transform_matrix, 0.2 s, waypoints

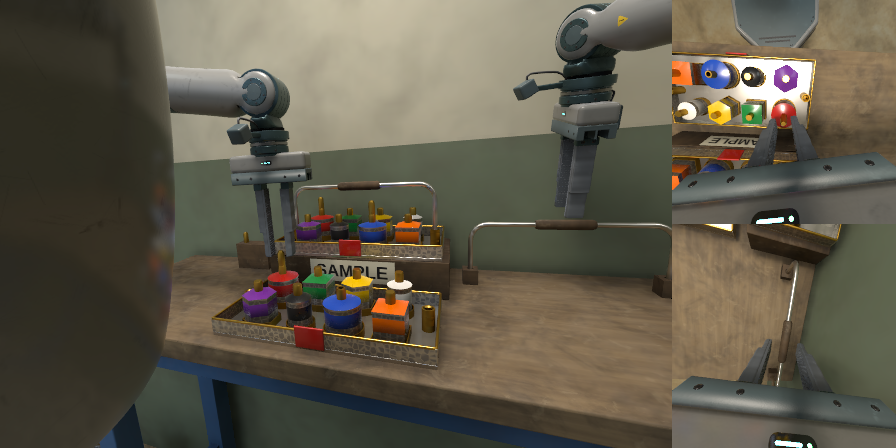R 643 -466 155, 17 -2 -99, 98 -10 17, 46. L 535 26 108, 0 0 -100, -9 100 0, 26. Camera 30 -207 256, 95 24 -20, 23 -97 -6
right matrix: 0.105 0.980 0.168 0.643 0.994 -0.104 -0.018 -0.466 -0.001 0.169 -0.986 0.155; gripper: 0.046
left matrix: -0.996 -0.087 0.001 0.535 -0.087 0.996 -0.005 0.026 -0.001 -0.005 -1.000 0.108; gripper: 0.026

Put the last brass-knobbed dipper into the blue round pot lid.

right matrix: 0.105 0.980 0.168 0.643 0.994 -0.104 -0.018 -0.466 0.000 0.169 -0.986 0.156
left matrix: -0.996 -0.087 0.000 0.560 -0.087 0.996 -0.005 0.049 0.000 -0.005 -1.000 0.137; gripper: 0.030
